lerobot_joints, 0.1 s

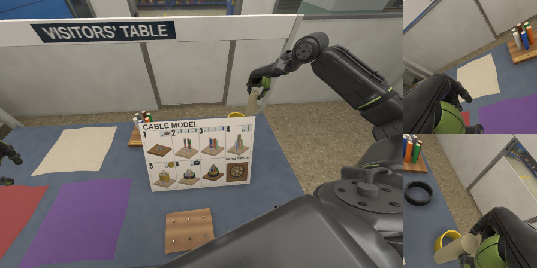R joints 50 78 -33 100 85 -72 0, 477 -416 1086, -1 -1 -100, 95 31 -1, 15, tips 15 26 124, 15 68 125, 6 45 62, -10 43 56, -22 42 51. L joints 75 82 -54 130 75 -83 47, 401 320 1121, -1 0 -100, -100 -2 1, 25, tips 15 -19 124, 15 -74 126, 7 -43 74, -10 -41 66, -21 -39 60. Torso joints 472. Base. Head -22 50. Camera 93 -30 1436, 60 -24 -77, -37 -93 0
{"right_j1.pos": 50.0, "right_j2.pos": 77.6, "right_j3.pos": -33.3, "right_j4.pos": 100.3, "right_j5.pos": 84.9, "right_j6.pos": -71.9, "right_j7.pos": -0.2, "right_grip.pos": 16, "right_thumb_x.pos": 14.6, "right_thumb_y.pos": 26.0, "right_thumb_z.pos": 124.3, "right_index_x.pos": 14.6, "right_index_y.pos": 67.8, "right_index_z.pos": 125.1, "right_middle_x.pos": 6.5, "right_middle_y.pos": 44.8, "right_middle_z.pos": 62.2, "right_ring_x.pos": -10.0, "right_ring_y.pos": 43.1, "right_ring_z.pos": 55.7, "right_little_x.pos": -21.9, "right_little_y.pos": 41.9, "right_little_z.pos": 50.5, "left_j1.pos": 74.7, "left_j2.pos": 82.4, "left_j3.pos": -53.6, "left_j4.pos": 130.1, "left_j5.pos": 75.2, "left_j6.pos": -82.7, "left_j7.pos": 47.3, "left_grip.pos": 26, "left_thumb_x.pos": 14.7, "left_thumb_y.pos": -19.1, "left_thumb_z.pos": 124.4, "left_index_x.pos": 15.3, "left_index_y.pos": -74.4, "left_index_z.pos": 125.6, "left_middle_x.pos": 6.7, "left_middle_y.pos": -43.2, "left_middle_z.pos": 74.5, "left_ring_x.pos": -10.1, "left_ring_y.pos": -40.6, "left_ring_z.pos": 66.3, "left_little_x.pos": -21.3, "left_little_y.pos": -38.8, "left_little_z.pos": 59.8, "t1.pos": 471.8, "forward.pos": 0.0, "left.pos": 0.0, "turn_left.pos": 0.0, "pan.pos": -21.9, "tilt.pos": 50.0}

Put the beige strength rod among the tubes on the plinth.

{"right_j1.pos": 55.3, "right_j2.pos": 71.2, "right_j3.pos": -34.8, "right_j4.pos": 101.9, "right_j5.pos": 74.5, "right_j6.pos": -77.6, "right_j7.pos": 13.1, "right_grip.pos": 0, "right_thumb_x.pos": 17.2, "right_thumb_y.pos": 48.4, "right_thumb_z.pos": 117.1, "right_index_x.pos": 18.3, "right_index_y.pos": 45.9, "right_index_z.pos": 117.8, "right_middle_x.pos": 6.5, "right_middle_y.pos": 44.9, "right_middle_z.pos": 62.1, "right_ring_x.pos": -10.1, "right_ring_y.pos": 43.4, "right_ring_z.pos": 55.6, "right_little_x.pos": -21.5, "right_little_y.pos": 41.9, "right_little_z.pos": 50.5, "left_j1.pos": 74.7, "left_j2.pos": 82.5, "left_j3.pos": -53.5, "left_j4.pos": 130.2, "left_j5.pos": 75.3, "left_j6.pos": -82.6, "left_j7.pos": 47.3, "left_grip.pos": 26, "left_thumb_x.pos": 14.9, "left_thumb_y.pos": -19.3, "left_thumb_z.pos": 124.4, "left_index_x.pos": 15.2, "left_index_y.pos": -74.6, "left_index_z.pos": 125.6, "left_middle_x.pos": 6.7, "left_middle_y.pos": -43.2, "left_middle_z.pos": 74.6, "left_ring_x.pos": -10.2, "left_ring_y.pos": -40.8, "left_ring_z.pos": 66.0, "left_little_x.pos": -20.9, "left_little_y.pos": -39.2, "left_little_z.pos": 59.5, "t1.pos": 471.8, "forward.pos": 0.0, "left.pos": 0.2, "turn_left.pos": 0.0, "pan.pos": -21.9, "tilt.pos": 50.0}
